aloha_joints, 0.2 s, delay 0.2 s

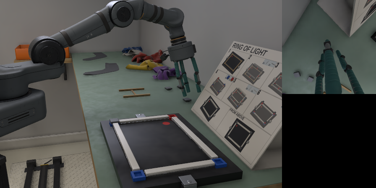R joints 8 25 58 47 -36 77 3, 638 -381 51, 3 -28 -96, -81 -57 14, 55. Torso joints 717. Base. Camera -425 -749 381, 83 47 -30, 50 -87 0
[0.145, 0.442, 1.008, 0.812, -0.624, 1.351, 0.048, 0.43, 0.717, 0.000, 0.000, 0.000]

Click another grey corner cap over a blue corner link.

[0.128, 0.463, 1.014, 0.830, -0.614, 1.307, 0.063, 0.43, 0.717, 0.000, 0.000, 0.000]
